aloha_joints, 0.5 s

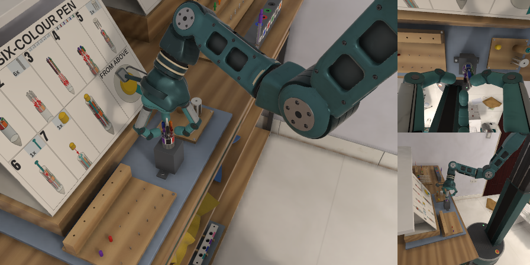R joints 21 16 82 40 -92 97, 478 -76 142, 3 -2 -100, -41 -91 0, 32, tips 0 -25 136, 19 11 133, -22 13 137. Torso joints 834. Base. Camera 146 419 760, 32 -61 -73, -89 -46 0
[0.360, 0.273, 1.438, 0.694, -1.613, 1.685, 0.21, 0.000, -0.025, 0.136, 0.019, 0.011, 0.133, -0.022, 0.013, 0.137, 0.834, 0.000, 0.000, 0.000]

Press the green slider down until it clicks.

[0.364, 0.284, 1.381, 0.700, -1.609, 1.678, 0.29, 0.000, -0.025, 0.136, 0.033, 0.019, 0.146, -0.022, 0.013, 0.137, 0.833, 0.000, 0.000, 0.000]
